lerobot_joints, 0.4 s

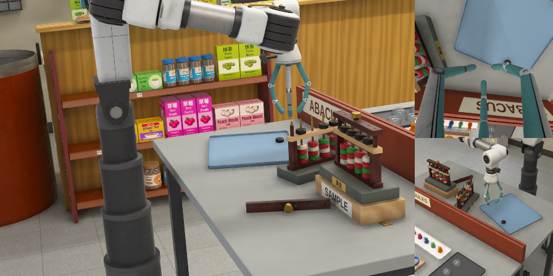R joints 74 12 -87 96 74 -92 13, 529 87 977, -1 -1 -100, 33 94 -1, 43, tips 0 -28 199, 24 14 200, -25 14 200. Torso joints 485. Base. Camera -75 -1769 1468, 18 95 -28, 98 -20 -8
{"j1.pos": 73.9, "j2.pos": 11.8, "j3.pos": -86.8, "j4.pos": 95.9, "j5.pos": 74.2, "j6.pos": -92.2, "j7.pos": 12.7, "grip.pos": 25, "thumb_x.pos": 0.0, "thumb_y.pos": -27.8, "thumb_z.pos": 199.1, "index_x.pos": 24.0, "index_y.pos": 13.9, "index_z.pos": 199.6, "middle_x.pos": -24.7, "middle_y.pos": 14.0, "middle_z.pos": 199.6, "t1.pos": 485.5, "forward.pos": 0.0, "left.pos": 0.0, "turn_left.pos": 0.0}

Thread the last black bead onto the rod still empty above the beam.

{"j1.pos": 69.1, "j2.pos": 0.7, "j3.pos": -91.8, "j4.pos": 82.8, "j5.pos": 69.3, "j6.pos": -85.7, "j7.pos": 3.0, "grip.pos": 24, "thumb_x.pos": 0.0, "thumb_y.pos": -27.0, "thumb_z.pos": 199.0, "index_x.pos": 23.6, "index_y.pos": 14.1, "index_z.pos": 199.5, "middle_x.pos": -24.8, "middle_y.pos": 14.4, "middle_z.pos": 199.6, "t1.pos": 485.5, "forward.pos": 0.1, "left.pos": -0.1, "turn_left.pos": 0.0}
